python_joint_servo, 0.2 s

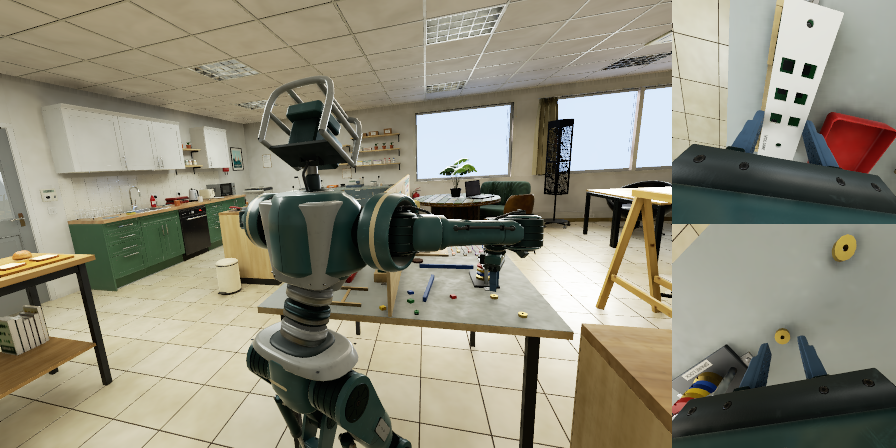R joints 83 47 -94 72 -92 80 -67, 551 -336 51, 0 0 -100, -100 -4 0, 38. L joints 74 69 -81 90 -96 85 -137, 462 423 68, 0 0 -100, 37 -93 0, 53. Torso joints 413. Base. Camera -547 -538 492, 76 62 -19, 62 -78 -7
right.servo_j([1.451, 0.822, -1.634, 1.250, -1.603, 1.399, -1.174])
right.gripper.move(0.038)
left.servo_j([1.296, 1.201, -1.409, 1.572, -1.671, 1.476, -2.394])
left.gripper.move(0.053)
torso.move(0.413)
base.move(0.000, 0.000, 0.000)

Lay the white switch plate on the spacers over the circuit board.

left.servo_j([1.286, 1.199, -1.412, 1.568, -1.675, 1.464, -2.394])
left.gripper.move(0.044)
